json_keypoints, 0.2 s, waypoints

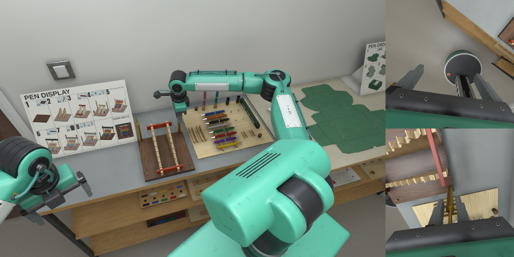R 655 -245 129, 0 0 -100, 90 -43 0, 24. L 426 283 331, 0 0 -100, 0 -100 0, 110. Camera 45 201 915, 50 -44 -75, -63 -78 4
{"right": {"points": [655.4, -244.9, 249.0, 635.2, -235.5, 129.1, 675.3, -254.6, 129.0]}, "left": {"points": [426.1, 282.7, 450.6, 425.9, 217.7, 330.6, 425.8, 347.7, 330.7]}}

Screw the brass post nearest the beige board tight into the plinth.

{"right": {"points": [655.2, -245.4, 249.5, 634.9, -255.6, 129.6, 674.7, -235.8, 129.4]}, "left": {"points": [426.1, 282.4, 451.0, 425.9, 217.5, 330.9, 426.0, 347.5, 331.1]}}
